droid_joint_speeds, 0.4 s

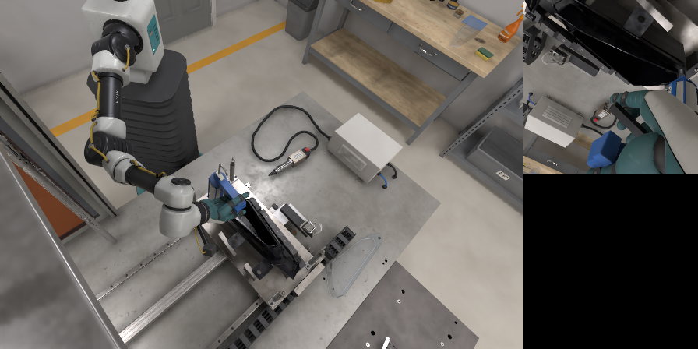R joints 32 72 66 109 -89 122, 486 -561 427, 71 70 -1, -4 3 -100, 71, tips 18 18 128, 31 118 119, 4 91 125, -16 79 124, -28 88 109. Torso joints 465. Base. Camera 496 -915 1182, 4 51 -86, 99 12 11

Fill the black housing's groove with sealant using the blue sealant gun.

[-0.01, -0.02, 0.06, -0.01, -0.01, 0.02, 0.42, 0.000, 0.000, 0.000, 0.000, 0.000, 0.000, 0.000, 0.000, 0.000, 0.000, 0.000, 0.000, 0.000, 0.000, 0.000, 0.000, 0.000, 0.000, 0.000]
